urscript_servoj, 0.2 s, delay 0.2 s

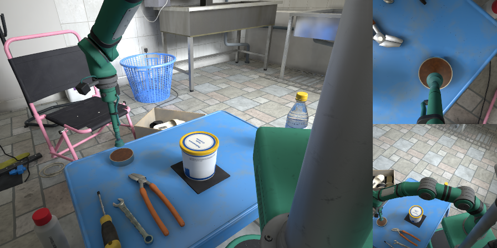R joints -61 53 23 54 -16 59 46, 384 596 464, 0 -1 -100, 0 100 -1, 40. Torso joints 306. Camera -199 245 889, 86 18 -49, 18 -98 -4
servoj([-1.0725, 0.9291, 0.4001, 0.9369, -0.2767, 1.0315, 0.7958])
rq_move(0)
set_torso([0.306])

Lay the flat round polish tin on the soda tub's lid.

servoj([-1.0718, 0.9256, 0.4074, 0.9411, -0.2690, 1.0137, 0.7993])
